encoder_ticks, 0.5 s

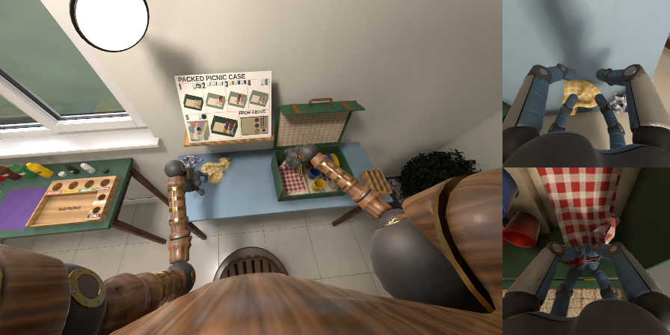R joints -101 -44 74 105 25 -66 -8, 682 -337 143, 49 0 -87, 63 69 35, 8, tips 0 -15 178, 13 -1 176, -1 13 177, -7 1 173. L joints 34 0 -31 109 6 -96 -64, 584 241 117, 20 -9 -97, -46 87 -18, 60, tips 0 39 179, 40 0 179, 0 -40 179, -40 0 179. Torso joints 554. Base. Camera 105 -11 1005, 53 -7 -84, -13 -99 0
903,1552,2896,3238,2330,1301,1956,8,0,-15,178,13,-1,176,-1,13,177,-7,1,173,2439,2044,1699,3283,2116,950,1323,60,0,39,179,40,0,179,0,-40,179,-40,0,179,554,0,0,2048

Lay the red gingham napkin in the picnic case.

929,1541,2880,3253,2413,1275,1929,0,0,-2,170,-1,0,167,0,-4,166,4,0,166,2439,2044,1699,3283,2116,950,1323,60,0,39,179,40,0,179,0,-40,179,-40,0,179,554,0,0,2048
